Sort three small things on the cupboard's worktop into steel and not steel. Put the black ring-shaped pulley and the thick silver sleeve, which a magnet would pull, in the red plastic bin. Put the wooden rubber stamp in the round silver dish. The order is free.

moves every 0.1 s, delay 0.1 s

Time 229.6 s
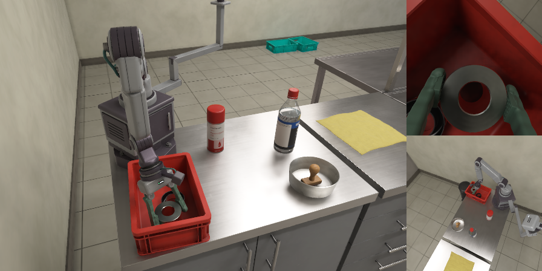C535 R474666380528591471426500432074

R499505501
R500504500500501500521
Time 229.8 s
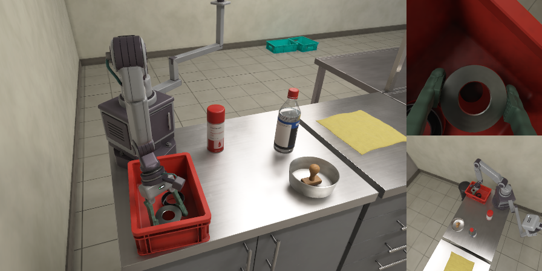C535 R474669379527592470425500433074

R500502500
hold
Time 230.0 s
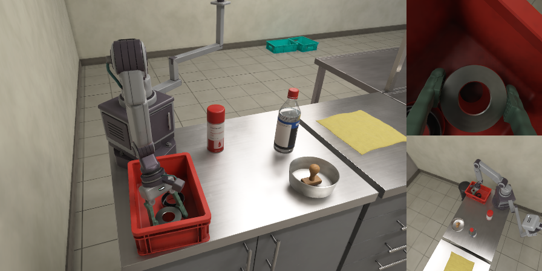C535 R474670379527591470425500434075

R500501501
hold
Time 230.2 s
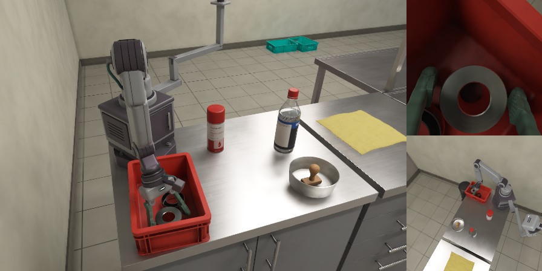C535 R474670379527591470425500434096

hold
R500487501500498501500
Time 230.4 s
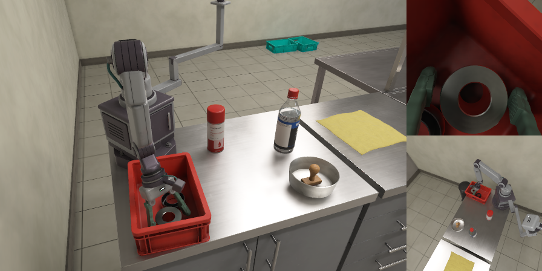C535 R474670379527591470425500434096

R499473503499497502500
R499463505499496502500
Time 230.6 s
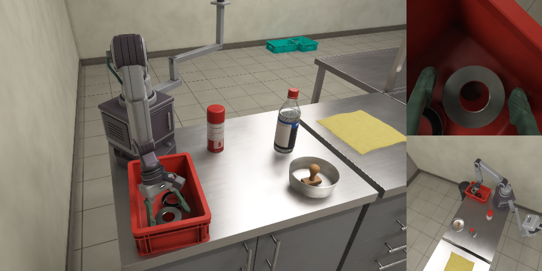C535 R474666380527592470426499433096

R500458507499496502500
R500457505
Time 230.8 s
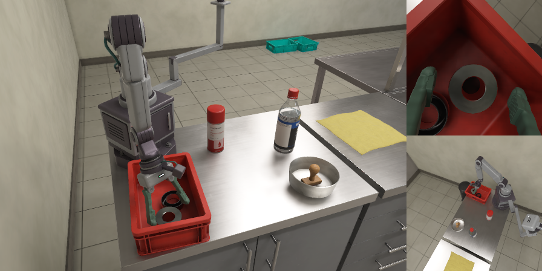C535 R474657381526592470428498431096

R499460502500501499500
R500469496500504498500
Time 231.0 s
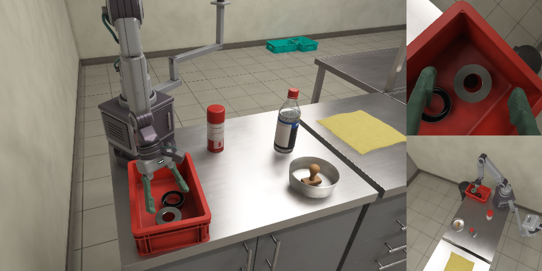C535 R474648382526592470429497430096

R502479492501506498500
R502489494501504498500
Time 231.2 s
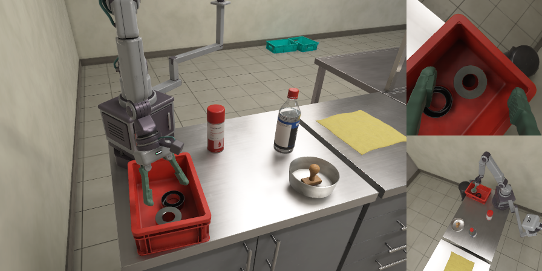C535 R474642381526591469426498433096

hold
hold
